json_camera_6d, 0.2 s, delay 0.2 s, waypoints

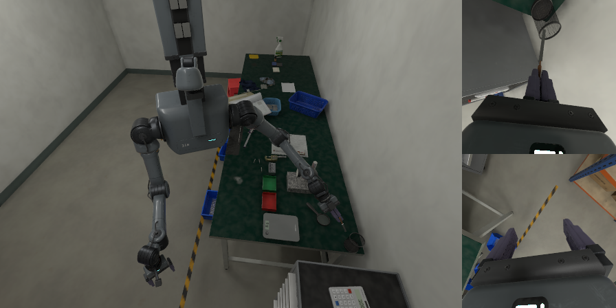R -326 576 1059, 8 75 66, -80 44 -41, 94. L 574 343 1183, 58 81 0, 81 -58 -8, 7. Base. Camera 1346, -1 -69 -72
{"right": {"position": [-0.326, 0.576, 1.059], "rotation": [0.601, 0.492, -0.630, -0.796, 0.442, -0.414], "gripper": 0.094}, "left": {"position": [0.574, 0.343, 1.183], "rotation": [0.067, -0.046, 0.997, 0.811, -0.579, -0.082], "gripper": 0.007}, "base": [0.000, 0.000, 0.000]}

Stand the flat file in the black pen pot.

{"right": {"position": [-0.326, 0.576, 1.059], "rotation": [0.601, 0.493, -0.629, -0.796, 0.442, -0.414], "gripper": 0.094}, "left": {"position": [0.573, 0.343, 1.184], "rotation": [0.067, -0.046, 0.997, 0.811, -0.579, -0.081], "gripper": 0.000}, "base": [0.030, 0.061, -0.021]}
